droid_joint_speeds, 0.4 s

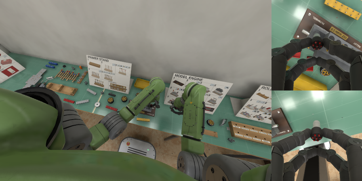R joints -1 -51 96 59 132 132 -122, 401 -191 191, 0 1 -100, -27 -96 -1, 13, tips 18 -14 146, 18 15 146, -18 5 142, -18 -5 142. L joints -31 -18 71 47 45 -127 17, 428 -14 137, -2 1 -100, -51 86 2, 13, tips 19 15 146, 18 -14 146, -18 -5 142, -18 5 142. Torso joints 814. Base. Camera 98 17 846, 50 13 -85, 26 -97 0

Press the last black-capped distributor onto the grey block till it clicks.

[0.00, 0.00, 0.00, 0.00, 0.00, 0.00, 0.00, 1.00, 0.000, 0.000, 0.000, 0.000, 0.000, 0.000, 0.000, 0.000, 0.000, 0.000, 0.000, 0.000, 0.00, -0.02, -0.04, 0.04, -0.05, 0.07, -0.04, 1.00, 0.000, 0.000, 0.000, 0.000, 0.000, 0.000, 0.000, 0.000, 0.000, 0.000, 0.000, 0.000, 0.000, 0.000, 0.000, 0.000]
